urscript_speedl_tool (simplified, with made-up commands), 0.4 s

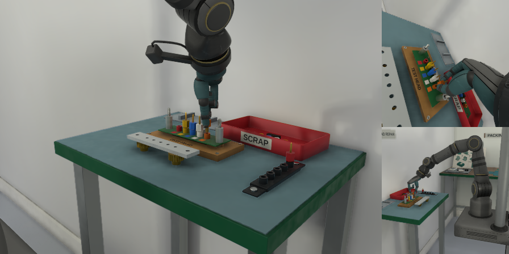R 30 150 582, 1 100 1, 21 -2 98, 2, tips 13 30 104, 14 50 105, 6 38 53. Base. Camera 206, 0 27 96, 100 0 0

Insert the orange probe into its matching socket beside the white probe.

speedl(in_tool([-0.001, 0.000, 0.012, 0.00, 0.00, 0.00]), a=5)
rq_move(255)
set_thumb([0.000, 0.000, 0.000])
set_index([0.000, 0.000, 0.000])
set_middle([0.000, 0.000, 0.000])
set_base([0.000, 0.000, 0.000])
